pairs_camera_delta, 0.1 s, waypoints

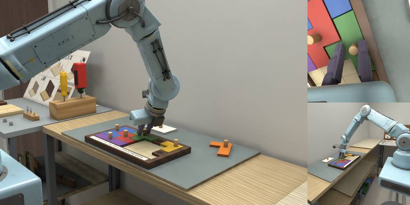R -23 94 1170, -28 76 59, 83 -12 54, 23. Base. Camera 413, 1 -97 -23

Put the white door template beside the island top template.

position x=+4 y=-24 z=+0 rotation rx=-0.4 ry=-0.4 rz=-0.1 | base forward=+0 left=+0 turn_left=+0.0
